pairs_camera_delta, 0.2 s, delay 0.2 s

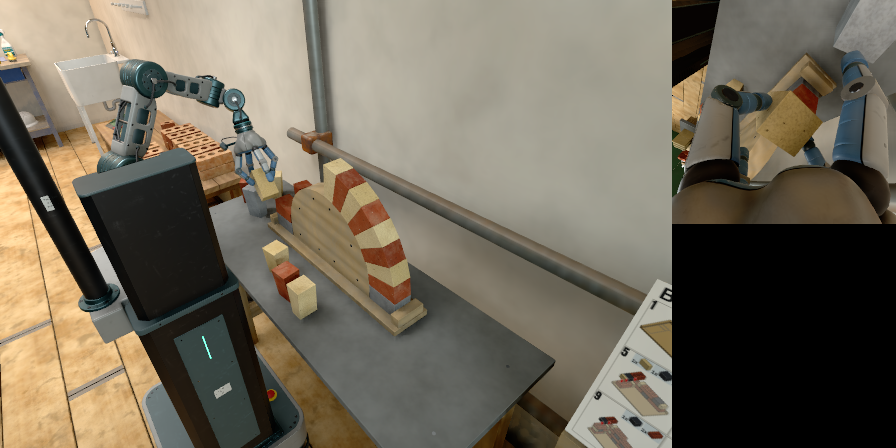R -253 -156 1367, 29 92 26, 84 -37 40, 51, tips 0 -34 156, 98 0 156, 0 36 157, -97 0 156. Base. Camera 821, -7 -83 -56

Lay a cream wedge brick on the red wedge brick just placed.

position x=+36 y=+5 z=-7 rotation rx=-10.6 ry=+2.5 rz=-5.5 grip=-15 thumb thumb_x=+0 thumb_y=+30 thumb_z=-15 index index_x=+0 index_y=+0 index_z=+0 middle middle_x=+0 middle_y=-44 middle_z=-27 ring ring_x=+0 ring_y=+0 ring_z=+0 | base forward=+0 left=+0 turn_left=+0.0
